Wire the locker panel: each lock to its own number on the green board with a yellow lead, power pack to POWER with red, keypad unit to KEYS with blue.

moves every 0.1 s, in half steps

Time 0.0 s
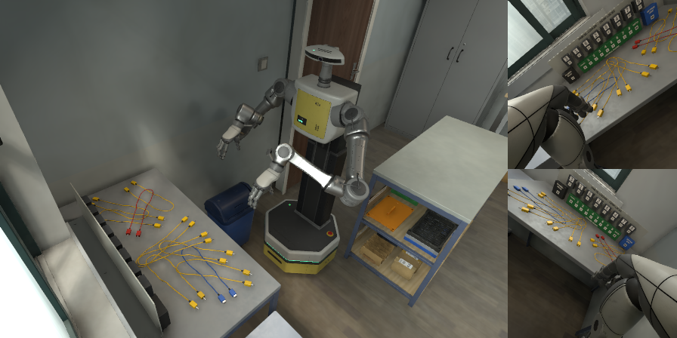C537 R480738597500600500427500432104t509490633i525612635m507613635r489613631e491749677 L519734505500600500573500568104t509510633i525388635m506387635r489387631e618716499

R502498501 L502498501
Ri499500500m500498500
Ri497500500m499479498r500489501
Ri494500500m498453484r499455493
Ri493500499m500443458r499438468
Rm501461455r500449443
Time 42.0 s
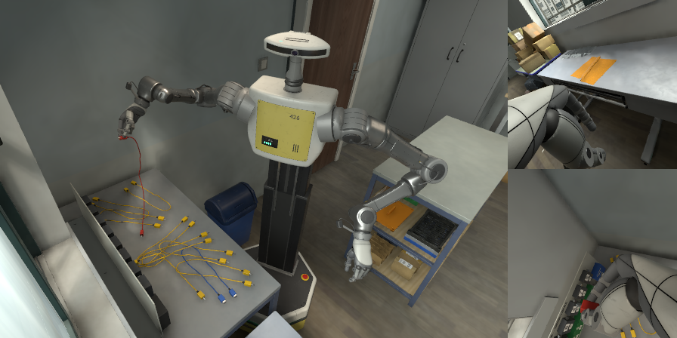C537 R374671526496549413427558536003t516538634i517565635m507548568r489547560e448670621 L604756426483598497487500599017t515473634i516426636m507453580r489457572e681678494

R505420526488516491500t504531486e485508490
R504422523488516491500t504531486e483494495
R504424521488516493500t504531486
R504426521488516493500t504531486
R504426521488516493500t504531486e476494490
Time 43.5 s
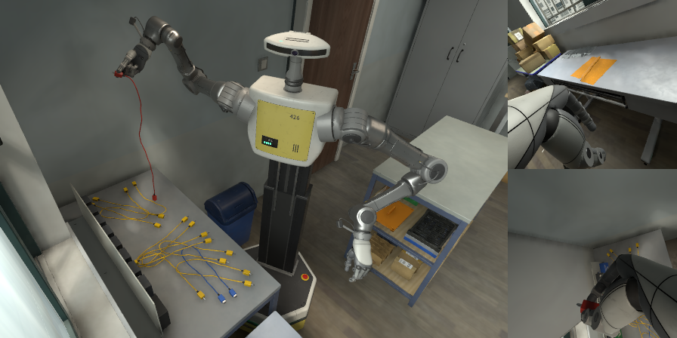C537 R377611543463524410458582540003t516538634i517565635m507548568r489547560e435649620 L604756426483598497487500599017t515473634i516426636m507453580r489457572e681678494

R508428518488514493500t504531486
R507434516489514496500t504531486
R504446512493512497500t504531486
R501468507496508499500t504531486
Rt504531486
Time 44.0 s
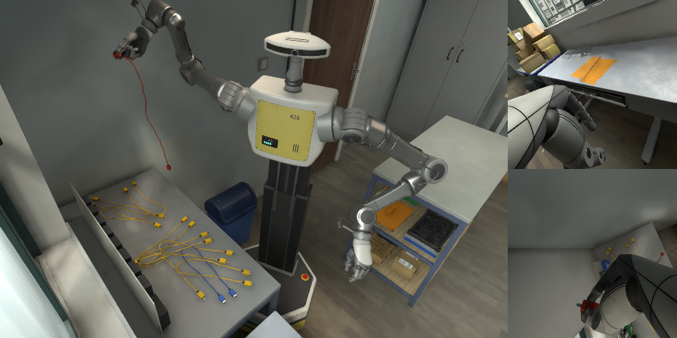C537 R378596548454519414466586537003t516538634i517565635m507548568r489547560e433638620 L604756426483598497487500599017t515473634i516426636m507453580r489457572e681678494

Rt504531486
R501500498t504531486
Rt504531486
Rt504531487
R503498497t504531487
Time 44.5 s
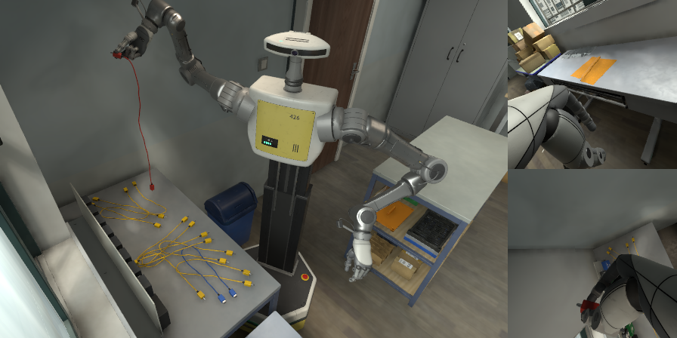C537 R378596548454519414466586537003t516538634i517565635m507548568r489547560e433638620 L604756426483598497487500599017t515473634i516426636m507453580r489457572e681678494

R504500495t504531486
Rt504531486
Rt504531486
Rt504531486
Rt504531486
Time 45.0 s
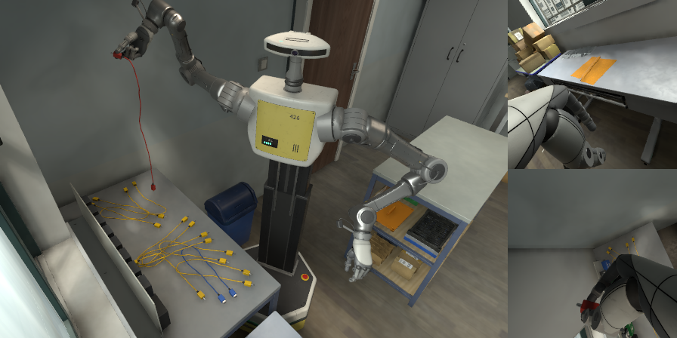C537 R378596547454519414466586537003t516538634i517565635m507548568r489547560e433638620 L604756426483598497487500599017t515473634i516426636m507453580r489457572e681678494

Rt504531486
Rt504531486
Rt504531486
Rt504531486
Rt504531486
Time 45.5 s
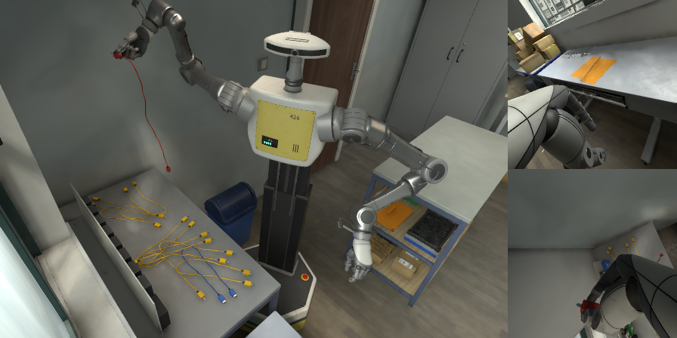C537 R378596547454519414466586537003t516538634i517565635m507548568r489547560e433638620 L604756426483598497487500599017t515473634i516426636m507453580r489457572e681678494

Rt504531486
Rt504531486
Rt504531486
Rt504531486
Rt504531487
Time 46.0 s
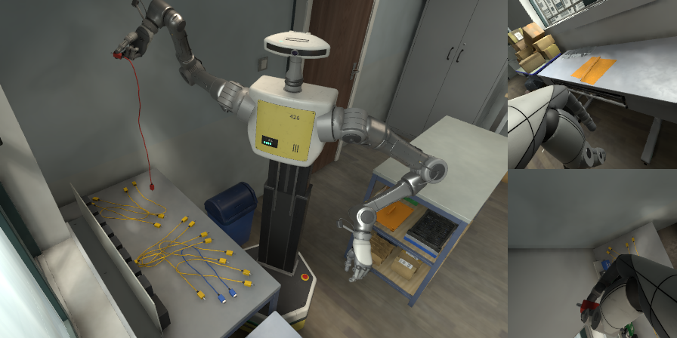C537 R378596547454519414466586537003t516538634i517565635m507548568r489547560e433638620 L604756426483598497487500599017t515473634i516426636m507453580r489457572e681678494

Rt504531487
Rt504531486
Rt504531486
Rt505531486
Rt505531486
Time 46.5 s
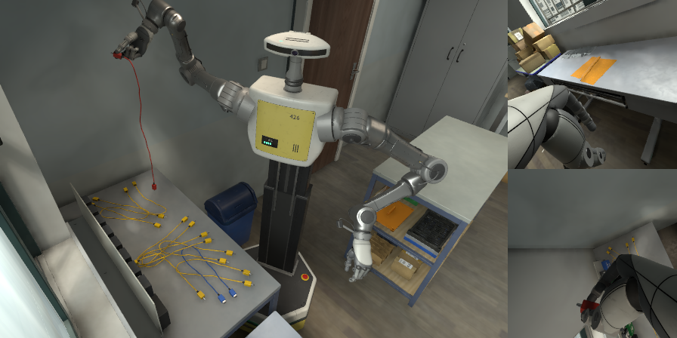C537 R378596547454519414466586537003t516538634i517565635m507548568r489547560e433638620 L604756426483598497487500599017t515473634i516426636m507453580r489457572e681678494

Rt505531486
Rt505531486
Rt505531486
Rt505531486
Rt505531486
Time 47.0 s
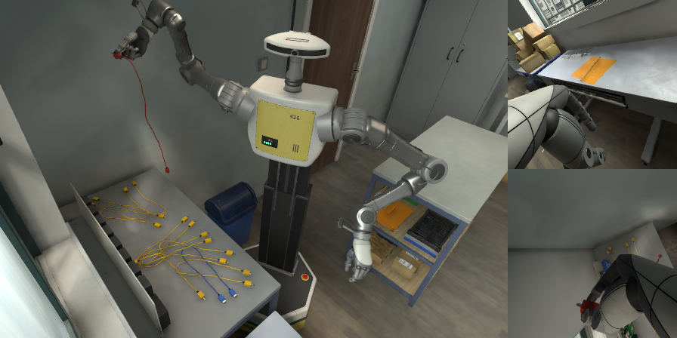C537 R378596547454519414466586537003t516538634i517565635m507548568r489547560e433638620 L604756426483598497487500599017t515473634i516426636m507453580r489457572e681678494

Rt505531486
Rt505531486
Rt505531487
Rt505531487
Rt505531486
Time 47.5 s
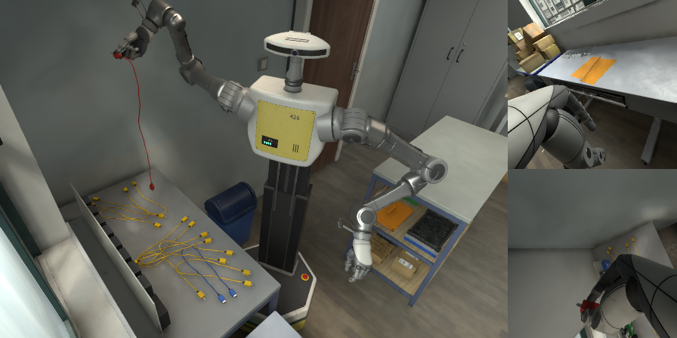C537 R378596547454519414466586537003t516538634i517565635m507548568r489547560e433638620 L604756426483598497487500599017t515473634i516426636m507453580r489457572e681678494

Rt505531486
Rt505531486
Rt505530486
Rt505530486
Rt505530487
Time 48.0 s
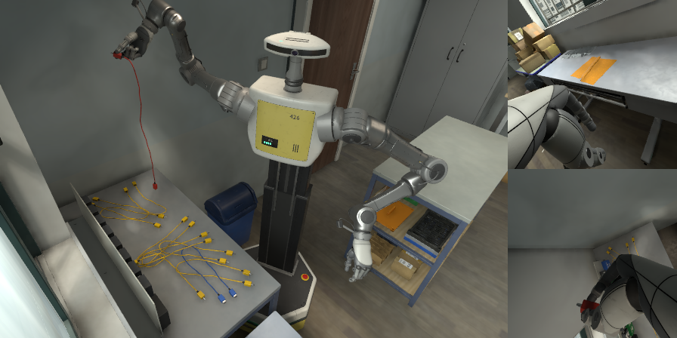C537 R378596547454519414466586537003t516538634i517565635m507548568r489547560e433638620 L604756426483598497487500599017t515473634i516426636m507453580r489457572e681678494

Rt505530487
Rt505530487
Rt505530487
Rt505530487
Rt505530487
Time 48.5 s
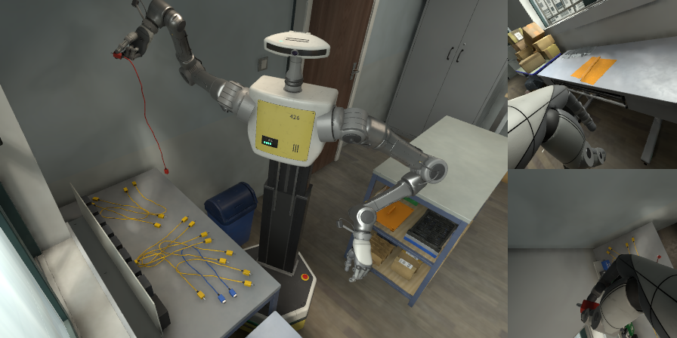C537 R378596547454519414466586537003t516538634i517565635m507548568r489547560e433638620 L604756426483598497487500599017t515473634i516426636m507453580r489457572e681678494

Rt505530487
Rt505530487
Rt505530487
Rt505530487
Rt505530487
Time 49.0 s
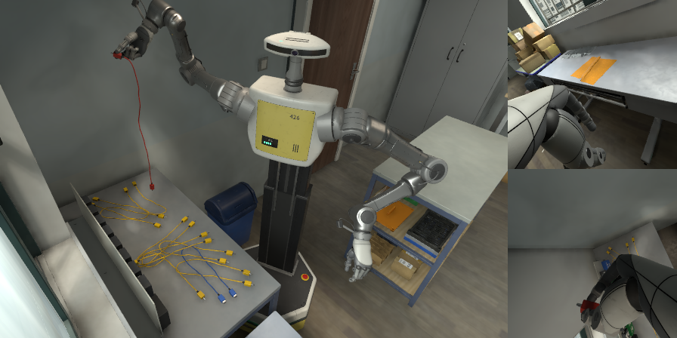C537 R378596547454519414466586537003t516538634i517565635m507548568r489547560e433638620 L604756426483598497487500599017t515473634i516426636m507453580r489457572e681678494

Rt505530487
Rt505530487
Rt505530487
Rt505530487
Rt505530487
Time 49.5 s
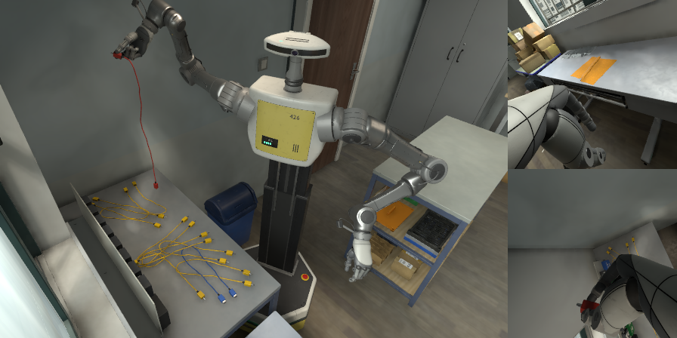C537 R378596547454519414466586537003t516538634i517565635m507548568r489547560e433638620 L604756426483598497487500599017t515473634i516426636m507453580r489457572e681678494

Rt505530487
Rt505530487
Rt505530487
hold
hold
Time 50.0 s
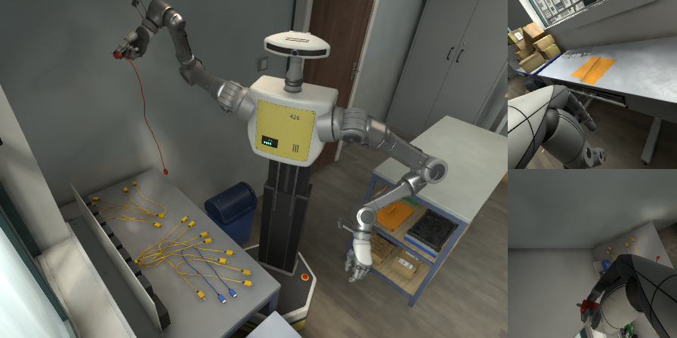C537 R378596547454519414466586537003t516538634i517565635m507548568r489547560e433638620 L604756426483598497487500599017t515473634i516426636m507453580r489457572e681678494

hold
hold
hold
hold
hold
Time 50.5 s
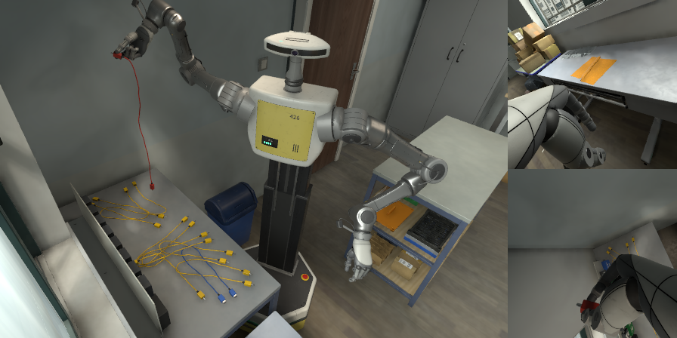C537 R378596547454519414466586537003t516538634i517565635m507548568r489547560e433638620 L604756426483598497487500599017t515473634i516426636m507453580r489457572e681678494

hold
hold
hold
hold
hold
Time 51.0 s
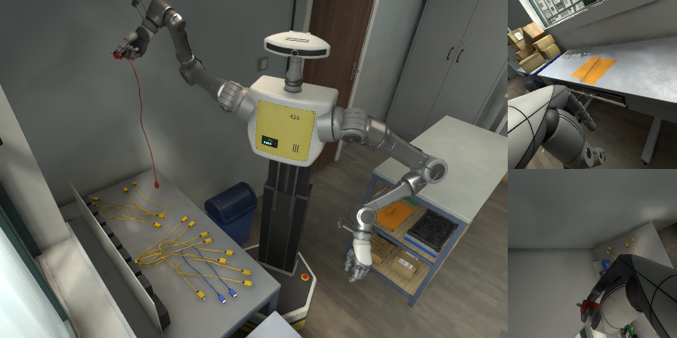C537 R378596547454519414466586537003t516538634i517565635m507548568r489547560e433638620 L604756426483598497487500599017t515473634i516426636m507453580r489457572e681678494

hold
hold
hold
hold
hold
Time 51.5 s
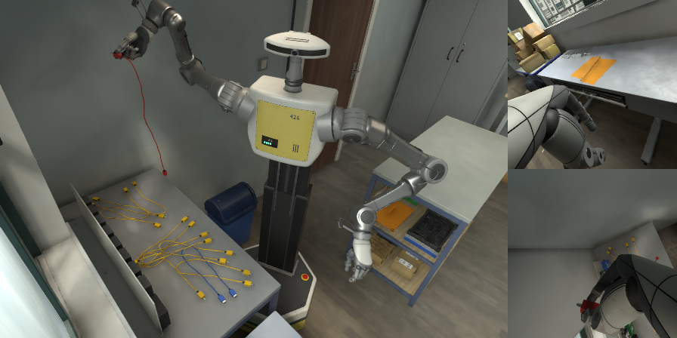C537 R378596547454519414466586537003t516538634i517565635m507548568r489547560e433638620 L604756426483598497487500599017t515473634i516426636m507453580r489457572e681678494

hold
hold
hold
hold
hold
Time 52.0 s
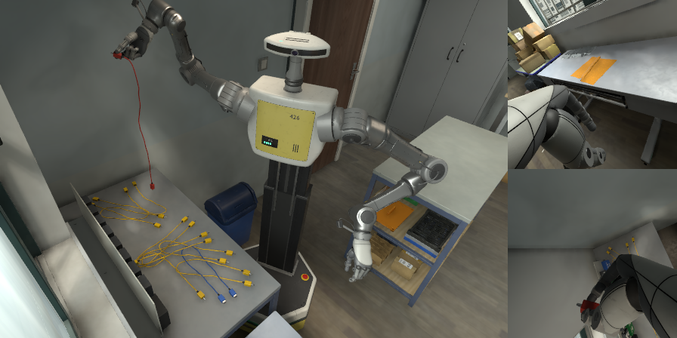C537 R378596547454519414466586537003t516538634i517565635m507548568r489547560e433638620 L604756426483598497487500599017t515473634i516426636m507453580r489457572e681678494

hold
hold
hold
hold
hold
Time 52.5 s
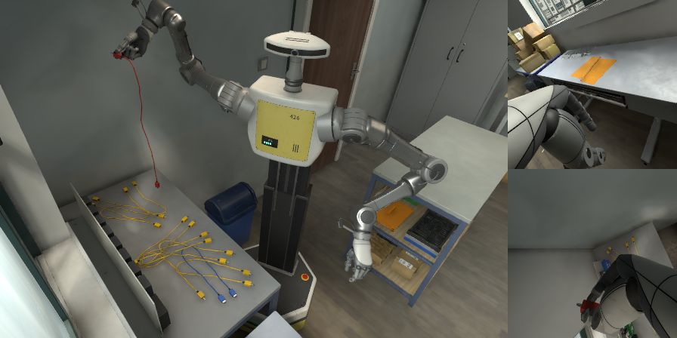C537 R378596547454519414466586537003t516538634i517565635m507548568r489547560e433638620 L604756426483598497487500599017t515473634i516426636m507453580r489457572e681678494

hold
hold
hold
hold
hold
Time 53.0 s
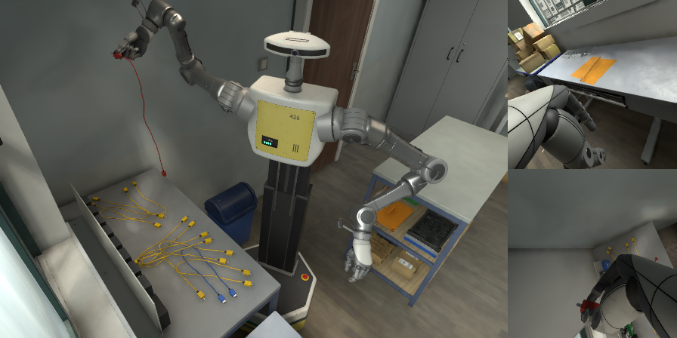C537 R378596547454519414466586537003t516538634i517565635m507548568r489547560e433638620 L604756426483598497487500599017t515473634i516426636m507453580r489457572e681678494

hold
hold
hold
hold
R500514500503492499500
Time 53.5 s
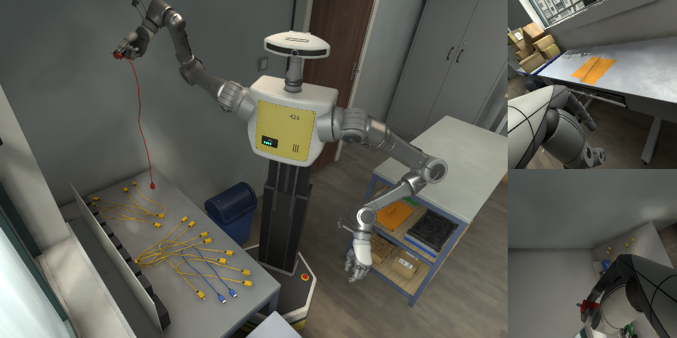C537 R378596547454519414466586537003t516538634i517565635m507548568r489547560e433638620 L604756426483598497487500599017t515473634i516426636m507453580r489457572e681678494

R498528499507484499500
R497538501509480499500
R497540501509478499500e500530496
R497542501510478497500
R496542499512478498500
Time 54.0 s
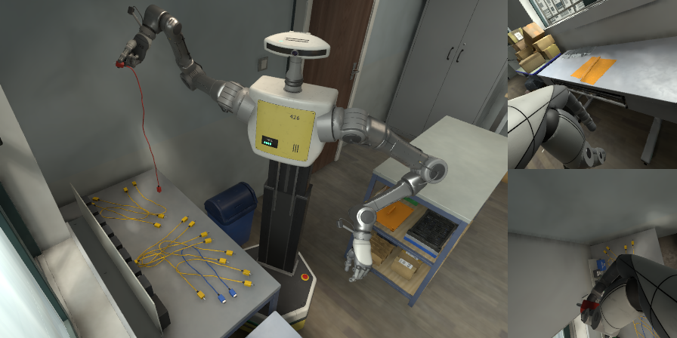C537 R378605547468525409461584537003t516538634i517565635m507548568r489547560e434645620 L604756426483598497487500599017t515473634i516426636m507453580r489457572e681678494

R496542499512478498500
R498542499511478500500
R498540499511478500500
R498540499512480498500
R498542499512480498500
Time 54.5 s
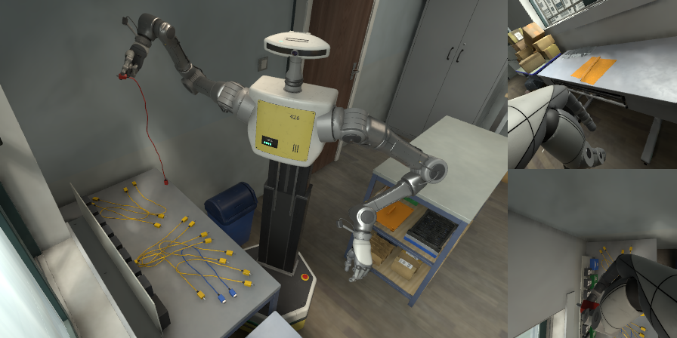C537 R378618547488535407454581536003t516538634i517565635m507548568r489547560e435650620 L604756426483598497487500599017t515473634i516426636m507453580r489457572e681678494

R498542499513478501500t505527489i505471487
R497542497513478501500t506530487i506468485
R496546494513478499500
R496554488511478500500
R498564478510476502500
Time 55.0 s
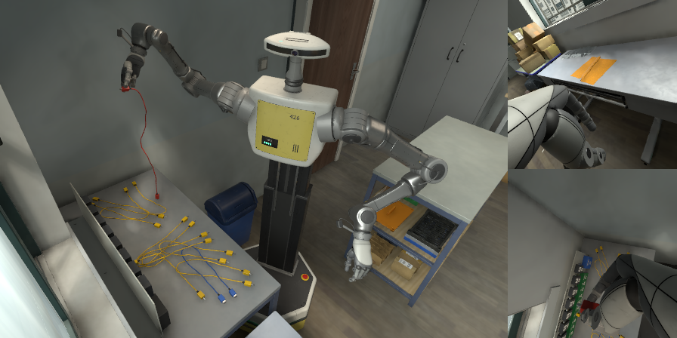C537 R378631546507545411447577535003t516538634i517565635m507548568r489547560e435654619 L604756426483598497487500599017t515473634i516426636m507453580r489457572e681678494

R497574464507478503500e497540486
R496578451504480501500
R495582438499482502500
R496584429497484503500
R497584426494486504500
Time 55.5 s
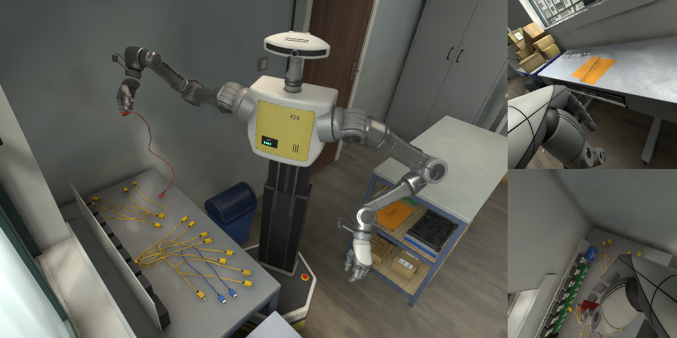C537 R377652533523547414440576525003t516538634i517565635m507548568r489547560e434666614 L604756426483598497487500599017t515473634i516426636m507453580r489457572e681678494

R497584426492486503500
R496584423492486503500
R496586423492488503500e496560462
R496586423493488501500
R496586425491488501500
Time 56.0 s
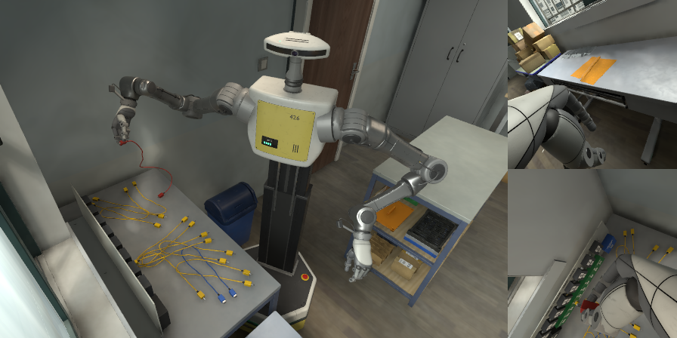C537 R377672515532542415436575513003t516538634i517565635m507548568r489547560e433680605 L604756426483598497487500599017t515473634i516426636m507453580r489457572e681678494

R496584425491488501500
R497586426493488501500
R501584423493488501500
R505582422495490502500
R519578421499494502500
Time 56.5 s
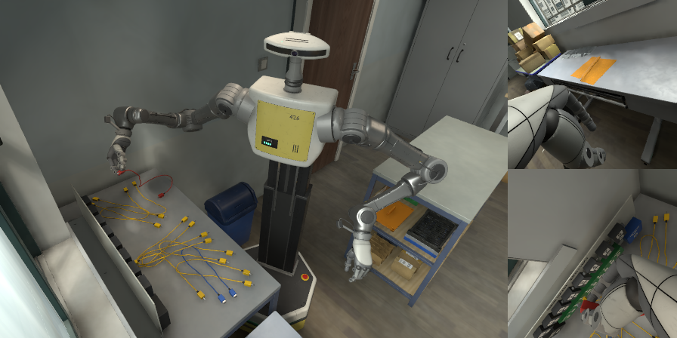C537 R376694495543536417435576499003t516538634i517565635m507548568r489547560e432693594 L604756426483598497487500599017t515473634i516426636m507453580r489457572e682678494

R534572421501496503500
R550564423506500502500e513546456
R560556425507504503500
R570550427511506504500
R576544429513506505500t505523491i505475489m500501500
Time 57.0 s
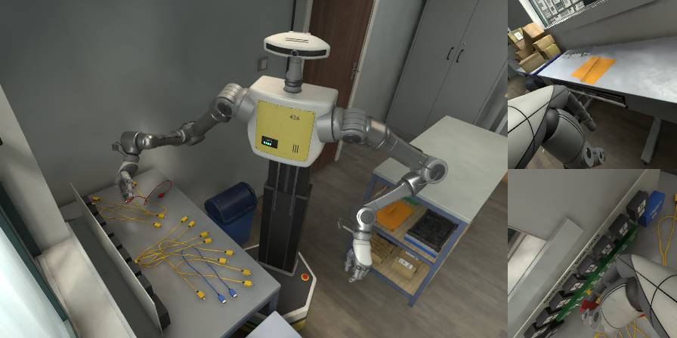C537 R390714473543541420433574502003t516538634i517565635m507548568r489547560e434704582 L604756426483598497487500599017t515473634i516426636m507453580r489457572e681678494

R581538431514508503500t504515495i503483493m500501499r500500499
R585536433516508502500t503512496i502485494
R587534434517510500500t503513496i502485495r500499500
R588532436517510500500t503514496m500500501
R588532436517510500500
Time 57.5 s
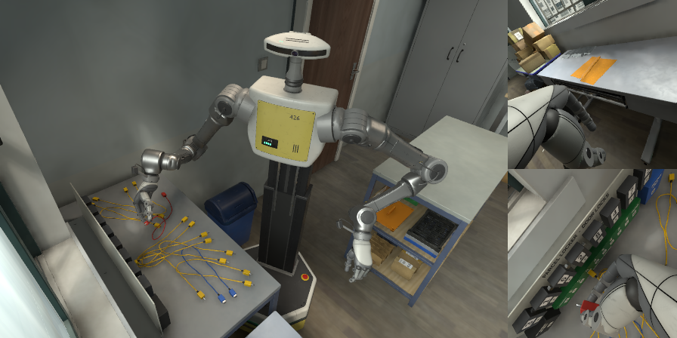C537 R411724455536553423432571518005t516536634i517565635m507549567r489546559e439714566 L604756425483598497487500599017t515473634i516426636m507453580r489457572e681678494

R589532434518510499500
R587534434519510497500t504516495i503484494
R586534435519510497500t504514496i503485495
R582538434517510496500t503514496e533524408
R579544432514514497500t504514496i502485495e538520412
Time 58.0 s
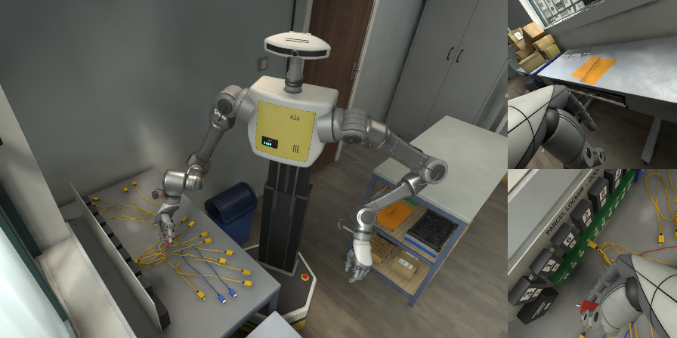C537 R432733439530564429436568534004t516536634i518565635m507549568r489546560e446723542 L604756425483598497487500599017t515473634i516426636m507453580r489457572e681678494

R565554429512518498500t504514496e545518419
R550566429506524500500t504514496e551516428
R530576430501528503500t504516495i502484494e564516437
R514584432499530504500t504519493i503481492
R504588435498530506500t505523492i504477491
